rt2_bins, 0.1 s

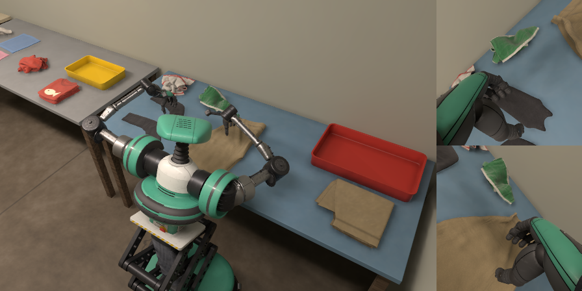R 542 33 129, 2 4 -100, 91 42 4, 56, tips 15 11 124, 21 82 126, 4 82 126, -13 82 121, -28 84 109. L 514 397 136, -2 -2 -100, -99 10 2, 60, tips 15 -9 124, 21 -84 125, 4 -84 125, -13 -84 122, -27 -83 111. Base. Camera -611 -704 1296, 60 42 -68, 55 -84 -3

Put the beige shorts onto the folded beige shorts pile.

0 136 123 128 130 129 126 107 128 128 128 128 128 128 128 128 128 128 128 128 128 128 128 137 114 127 127 129 128 125 128 127 128 128 129 128 128 129 128 128 128 128 128 128 128 128 128 128
